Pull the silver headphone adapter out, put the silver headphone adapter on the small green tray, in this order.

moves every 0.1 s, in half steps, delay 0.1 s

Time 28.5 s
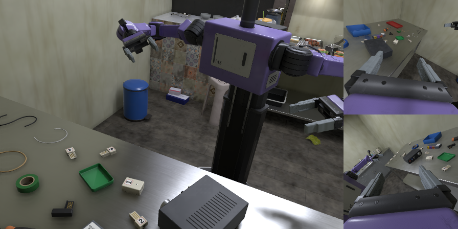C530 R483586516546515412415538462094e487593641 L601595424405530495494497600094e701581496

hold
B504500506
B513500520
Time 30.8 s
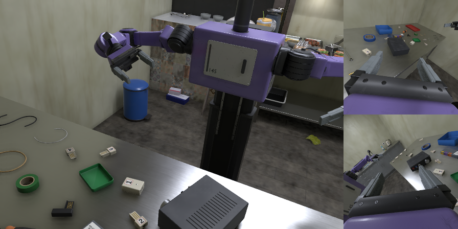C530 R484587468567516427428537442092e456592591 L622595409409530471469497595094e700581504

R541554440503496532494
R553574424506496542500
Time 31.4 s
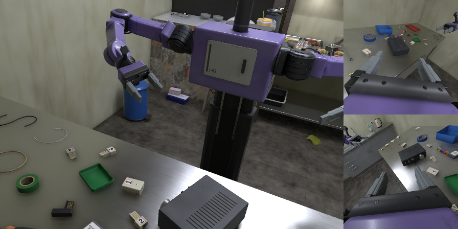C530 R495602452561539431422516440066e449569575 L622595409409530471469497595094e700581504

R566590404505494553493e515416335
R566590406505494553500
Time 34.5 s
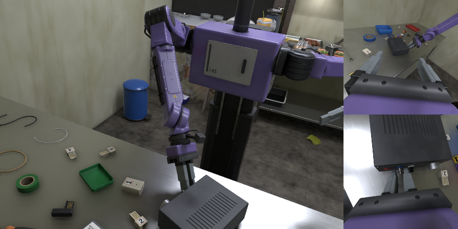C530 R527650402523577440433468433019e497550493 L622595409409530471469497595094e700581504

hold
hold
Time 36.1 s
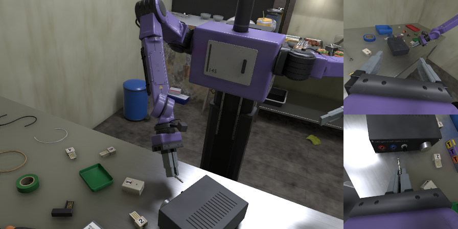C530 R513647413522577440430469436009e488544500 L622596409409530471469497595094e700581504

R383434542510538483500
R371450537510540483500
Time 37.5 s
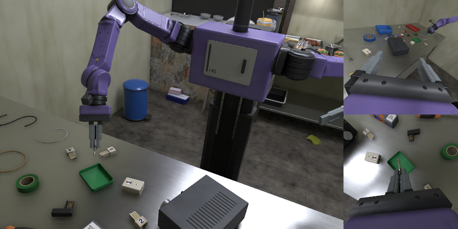C530 R452636427507582443401499487008e459547529 L622595409409530471469497595094e700581504

hold
hold
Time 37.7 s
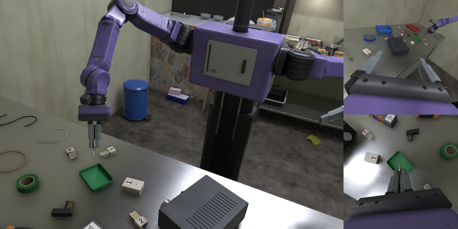C530 R452636427507582443401500488008e459547529 L622595409409530471469497595094e700581504

hold
R501502496502500501500
R502506491507500502500
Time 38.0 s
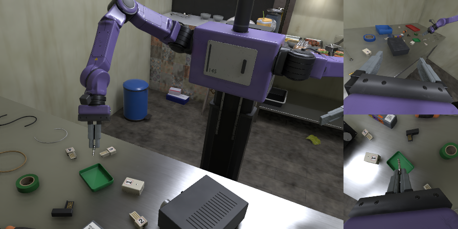C530 R452636427507582443401500488008e459547529 L622595409409530471469497595094e700581504

R503516480516500504500
R504524470524500503500
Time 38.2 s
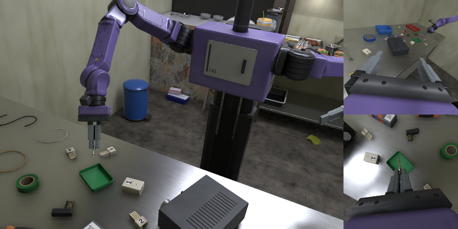C530 R452636426507583445401500488008e460547528 L622595409409530471469497595094e700581504

R505534461533500505500
R507542458537500504500
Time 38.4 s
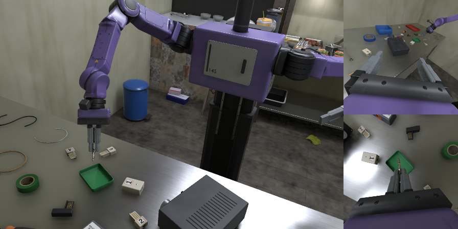C530 R452638424506587450401500488008e462548524 L622595409409530471469497595094e700581504

R508556464528500504500
R509568472517500501500
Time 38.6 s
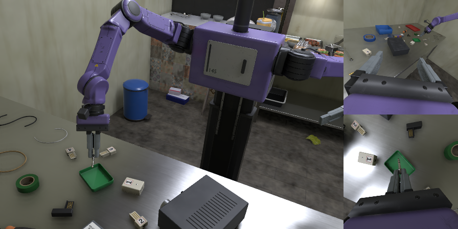C530 R452642421505591459401500488008e465550516 L622595409409530471469497595094e700581504

R505570482
R502562491
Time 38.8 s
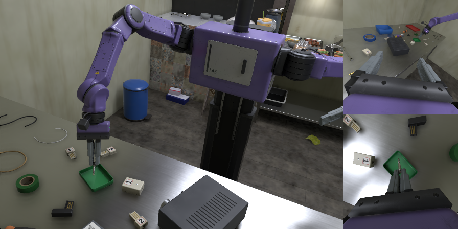C530 R453647418504593464401500487008e467554511 L622596409409530471469497595094e700581504

R499548496
R500534500
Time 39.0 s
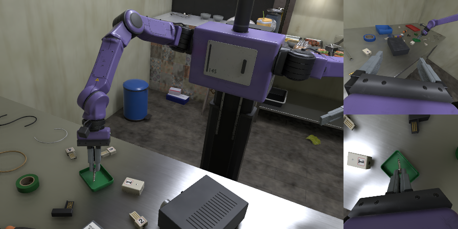C530 R453652418505593464401500487008e468558508 L622595409409530471469497595094e700581504

R500520500
hold
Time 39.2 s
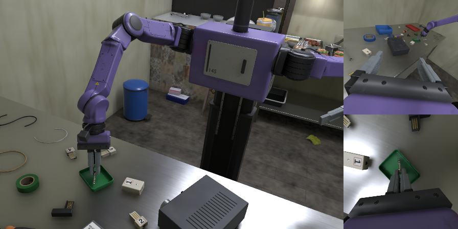C530 R453655417504593464401500488008e468560507 L622595409409530471469497595094e700581504

R500504500
hold
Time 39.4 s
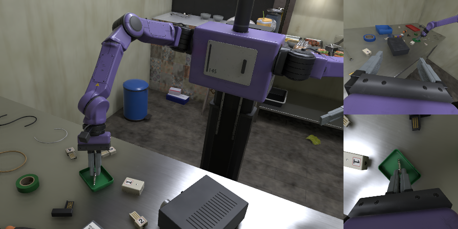C530 R453655417504593464401500488008e467561507 L622595409409530471469497595094e700581504

hold
R500504500502500499510
hold
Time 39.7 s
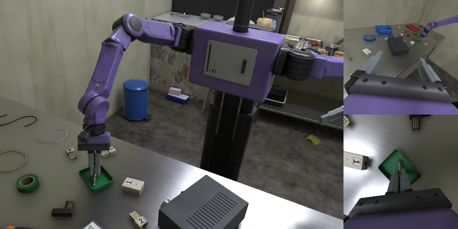C530 R453655417504593463401500488008e467561507 L622595409409530471469497595094e700581504

hold
hold
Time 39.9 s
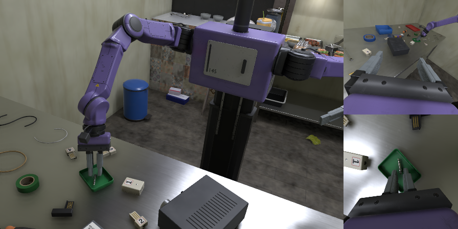C530 R453656417505593464401500488018e467561507 L622595409409530471469497595094e700581504

R500496500
R501488502498500501500
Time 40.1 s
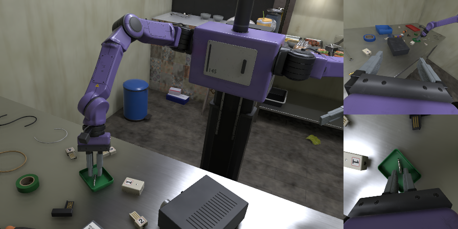C530 R453656417505593464401500488018e467561507 L622595409409530471469497595094e700581504

R501478502494500502500
R500456508489500499500
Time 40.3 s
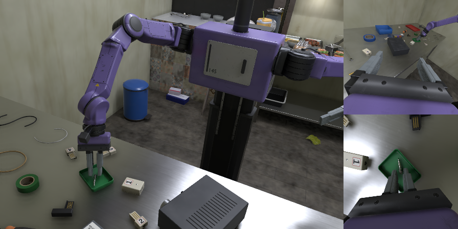C530 R453655417505593464401500488018e468561507 L622595409409530471469497595094e700581504

R499436517485500498500e484446546
R500416535479500498500
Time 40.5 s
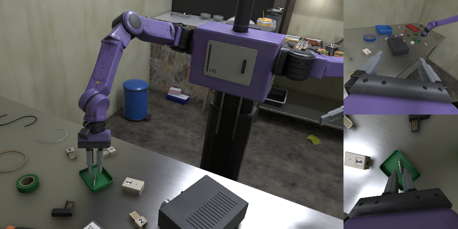C530 R453652418504592461401500488018e467559509 L622596409409530471469497595094e700581504

R503408553474500497500
R506412563474500497500
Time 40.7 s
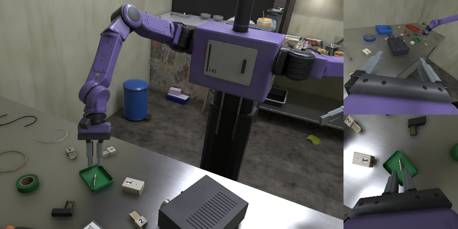C530 R453645420505590456401499488018e465554513 L622596409409530471469497595094e700581504

R507420560476498497500
R506440548482498497500
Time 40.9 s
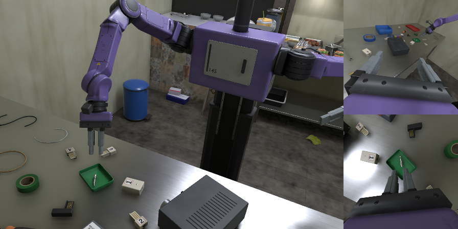C530 R453638425505586450401499488018e463548521 L622595409409530471469497595094e700581504

R504458534489498497500
hold
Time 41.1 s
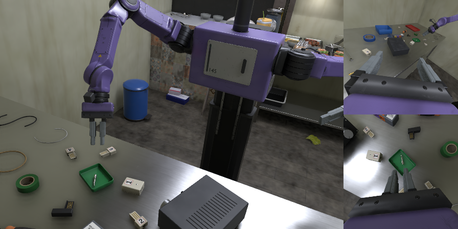C530 R454633429506583445401499487018e461544529 L622595409409530471469497595094e700581504

R502488508498500499500
hold
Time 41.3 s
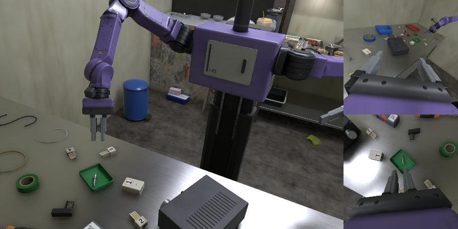C530 R454632431507583444401499487018e460543532 L622595409409530471469497595094e700581504

hold
hold
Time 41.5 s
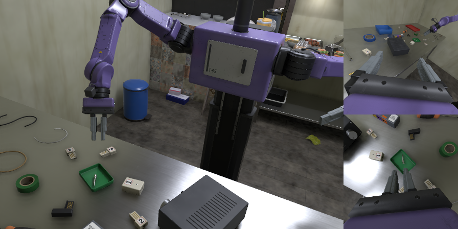C530 R454631431507582444401500487018e460543533 L622595409409530471469497595094e700581504

hold
hold
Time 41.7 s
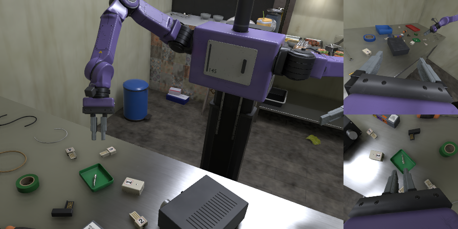C530 R454631431507582444401500487018e460543533 L622595409409530471469497595094e700581504

hold
hold
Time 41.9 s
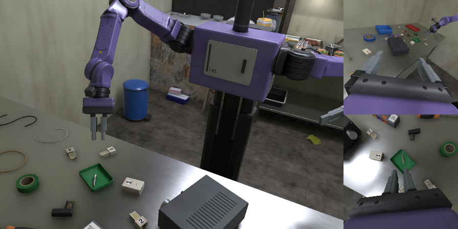C530 R454631431507582444401500487018e460543533 L622595409409530471469497595094e700581504

hold
hold
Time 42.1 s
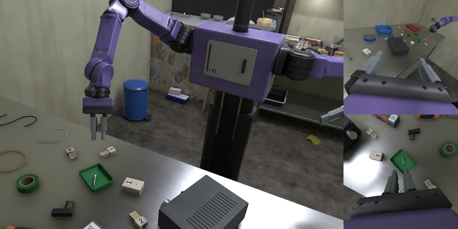C530 R454631431507582444401500487018e460543533 L622595409409530471469497595094e700581504

done
